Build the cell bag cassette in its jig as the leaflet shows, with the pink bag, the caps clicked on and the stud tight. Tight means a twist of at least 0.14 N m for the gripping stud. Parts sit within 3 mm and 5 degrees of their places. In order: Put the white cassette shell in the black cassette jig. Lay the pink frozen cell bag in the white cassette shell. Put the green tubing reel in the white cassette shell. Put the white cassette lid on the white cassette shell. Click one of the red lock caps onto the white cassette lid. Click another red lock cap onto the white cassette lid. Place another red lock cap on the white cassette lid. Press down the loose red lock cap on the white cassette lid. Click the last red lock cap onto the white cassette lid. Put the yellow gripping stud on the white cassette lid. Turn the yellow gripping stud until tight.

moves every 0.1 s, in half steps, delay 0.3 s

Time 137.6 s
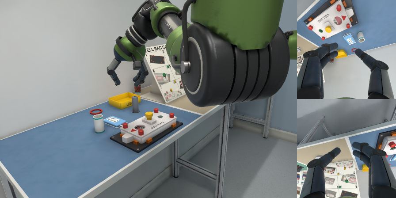C519 R558570458479593531419502441029t500476645i512522646m488523647e621503377 L480540419482589541404493474042t500530645i512471646m488471646e523508318

hold
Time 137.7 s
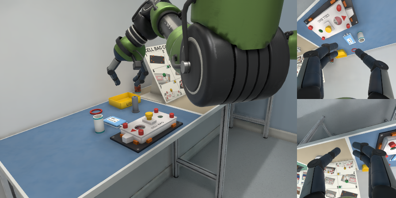C519 R558570458479593531419502441029t500476645i512522646m488523647e621503377 L480540419482589541404493474042t500530645i512471646m488471646e523508318

done
